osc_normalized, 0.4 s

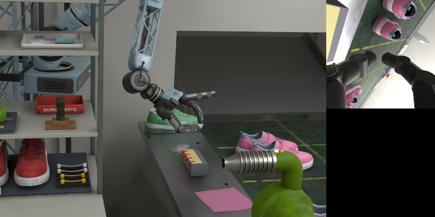R 643 -208 167, 81 17 -56, 40 53 75, 8, tips 0 -19 175, 30 122 160, 0 12 176, -30 121 161. Base. Camera 610 -2107 802, -5 95 -30, 100 6 4

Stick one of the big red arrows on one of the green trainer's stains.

[-0.295, -0.176, -0.274, 0.322, 0.217, -0.221, 0.79, 0.000, -0.003, 0.009, 0.000, 0.000, 0.000, 0.000, 0.029, 0.009, 0.000, 0.006, -0.002, 0.000, 0.000, 0.000]
